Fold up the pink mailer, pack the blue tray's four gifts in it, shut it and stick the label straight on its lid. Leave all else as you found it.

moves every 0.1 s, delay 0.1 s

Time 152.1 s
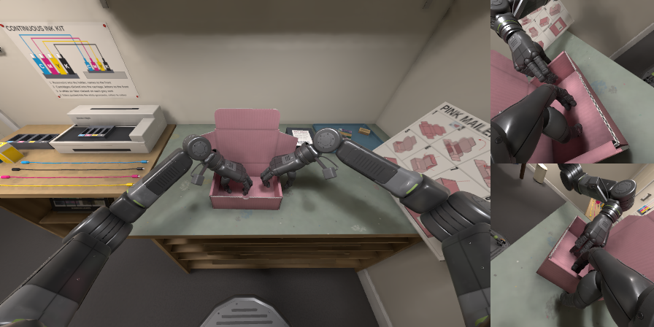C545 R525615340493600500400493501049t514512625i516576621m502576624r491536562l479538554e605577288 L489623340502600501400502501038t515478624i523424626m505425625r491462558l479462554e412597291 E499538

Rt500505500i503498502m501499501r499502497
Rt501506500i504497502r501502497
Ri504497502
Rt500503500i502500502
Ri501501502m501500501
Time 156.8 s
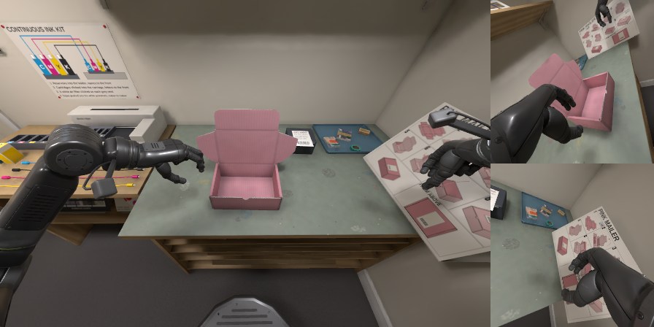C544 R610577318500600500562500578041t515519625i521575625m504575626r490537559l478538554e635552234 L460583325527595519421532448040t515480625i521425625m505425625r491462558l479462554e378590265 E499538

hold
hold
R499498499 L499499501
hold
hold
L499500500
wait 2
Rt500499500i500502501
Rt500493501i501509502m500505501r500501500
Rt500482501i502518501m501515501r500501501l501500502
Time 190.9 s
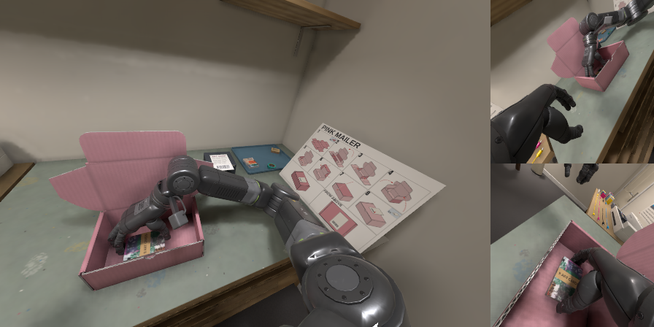C533 R448611312500600500408500462088t514495624i524597625m506598625r490543556l478542551e539591342 L409586256504595532488532406040t515480625i521425625m505425625r491462558l479462554e397590153 E450526

Rt500498500i500503500m500503500
Rt500495499i500504500m500506500r500499502l500499501
Rt500496499i500504499r500498506l500499503
Rt501498499m500503500r500499505l500499503
Rr500499503l501498506
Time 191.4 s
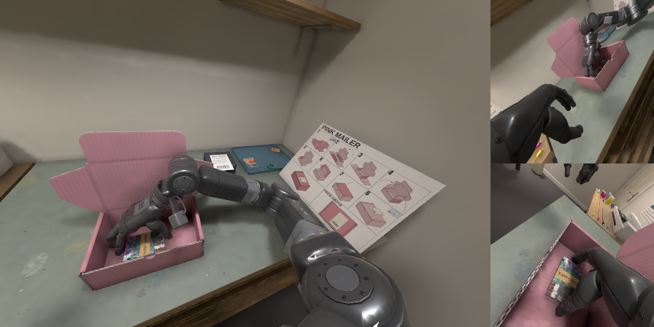C533 R448611312500600500408500462096t514490624i524603625m506604625r490541559l478541553e539591342 L409586256504595532488532406040t515480625i521425625m505425625r491462558l479462554e397590153 E450526

Rt501499500r500500502
Rt500499500r500500502l500500503
Rr500500502l500500502
Rr500500502
Rr500500502
Rr500500502
hold
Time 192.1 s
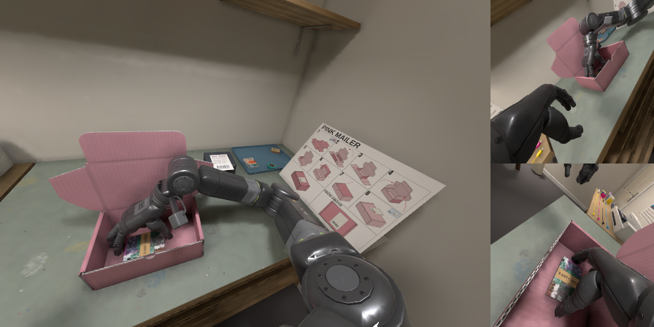C533 R448611312500600500408500462096t515489623i524604625m506604625r490541565l478539559e539591342 L409586256504595532488532406040t515480625i521425625m505425625r491462558l479462554e397590153 E450526

Rr500499501
Rr500499501
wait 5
R501488499
R501467499
R502449500
R505442501
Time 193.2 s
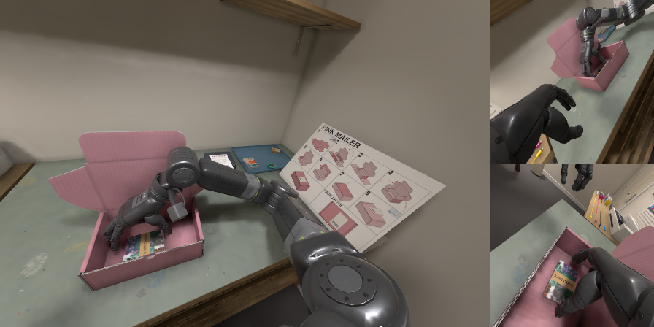C533 R448602312499600500408500462096t515489623i524604625m506604625r490540566l478539559e537589343 L409586256504595532488532406040t515480625i521425625m505425625r491462558l479462554e397590153 E450526

R515449503500503499500
R532464508500509499500
R546480513500514500500
R554490516499515500500
R555495516499516500500
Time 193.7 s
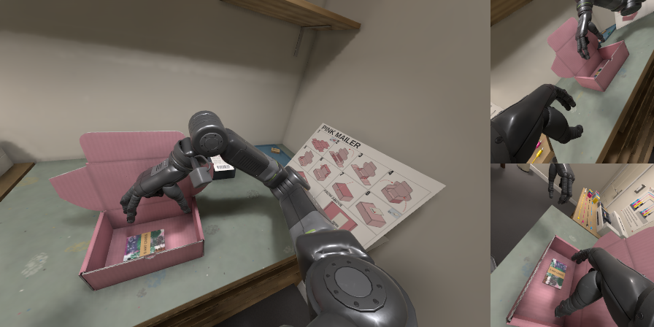C533 R463583316499600500403500475096t515489623i524604624m506604625r490540566l478539559e543578346 L410586256504595532488532406040t515480625i521425625m505425625r491462558l479462554e397590153 E450526

R551497515500517500500
R546498514500518499500
R543499514500519499500
R540499514500519500500e570436457
R541498514500519500500e562430445
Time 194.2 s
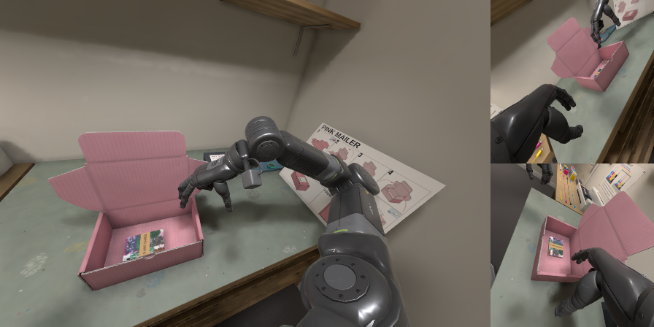C533 R487582324500600500400500507096t515489623i524604624m506604625r490540566l478539559e580563337 L409586256504595532488532406040t515480625i521425625m505425625r491462558l479462554e396590153 E450526

R541497515500520500500e550440440
R539498517500520500500
R535499524500520500500
R529500537500519500500
R523501548500518499500
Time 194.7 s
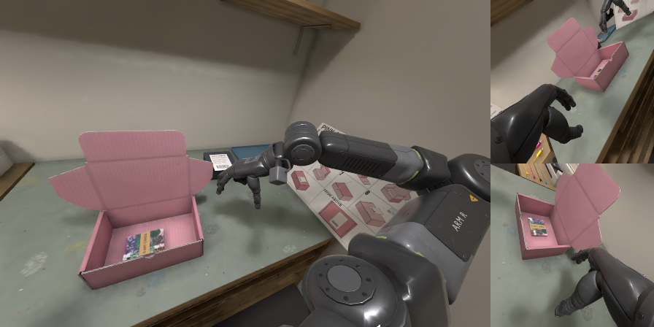C533 R507582335499600500409499542096t515489623i524604624m506604625r490540566l478539559e605536309 L409585256503595532488532406040t515480625i521425625m505425625r491462558l479462554e396590154 E450526

R518501554500518499500
R515501554500518500500
R514501555500518500500
R513502556501517499500
R511503556501515499500
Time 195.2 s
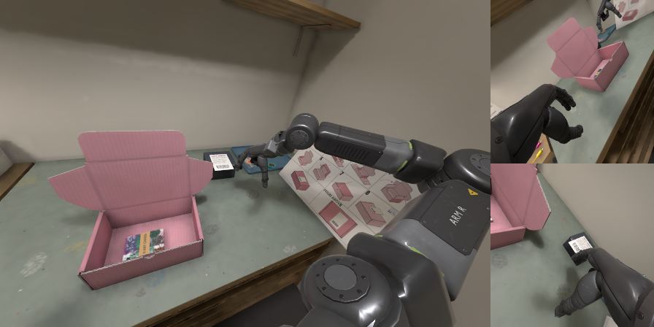C533 R516583362499600499427500568096t515489623i524604624m506604625r490540566l478539559e604533309 L409585256503595532488532406040t515480625i521425625m505425625r491462558l479462554e396590153 E450526

R509506556501513500500
R506509556501510500500
R504511556501508500500
R504511556501507500500
R504511556501507499500
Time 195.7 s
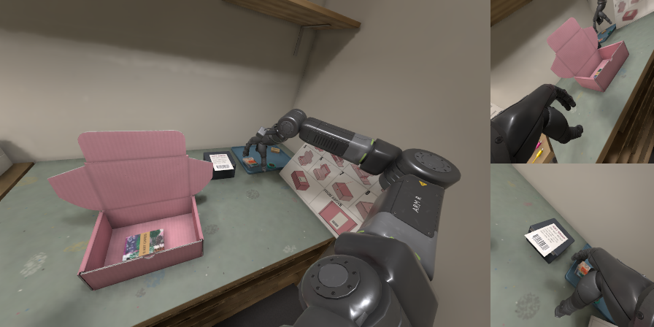C533 R520587392499600500442500581096t515489623i524604624m506604625r490540566l478539559e597541321 L409585256503595532488532406040t515480625i521425625m505425625r491462558l479462554e396590153 E450526

R503511556501507499500
R503512554501507500500
R504512555501507500500e456546527
R503510546501506500500
R499505525
